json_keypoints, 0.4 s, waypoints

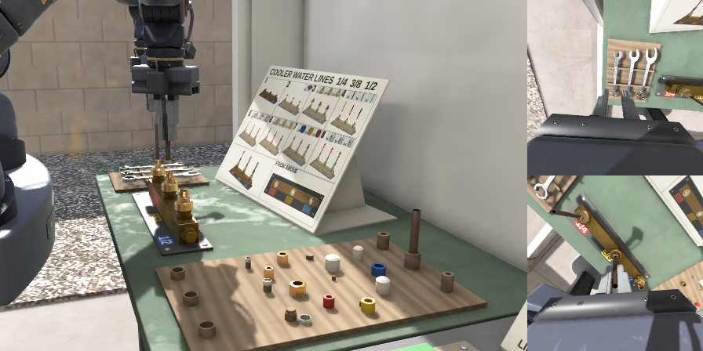R 381 156 944, 0 0 -100, 82 -57 0, 8. L 409 492 950, 0 0 -100, 0 -100 0, 24. Base. Camera 195 -843 1131, 34 91 -26, 94 -35 1
{"right": {"points": [381.2, 155.8, 1064.4, 369.3, 163.9, 944.4, 392.4, 147.7, 944.3]}, "left": {"points": [409.6, 492.1, 1070.2, 409.0, 470.0, 950.2, 409.0, 513.7, 950.2]}, "base": [0.0, 0.0, 0.000]}

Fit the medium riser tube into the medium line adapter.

{"right": {"points": [381.3, 155.9, 1057.9, 372.8, 161.6, 938.0, 389.3, 150.2, 937.9]}, "left": {"points": [409.4, 492.2, 1070.2, 408.9, 470.2, 950.2, 408.9, 513.9, 950.2]}, "base": [0.0, -0.1, 0.000]}
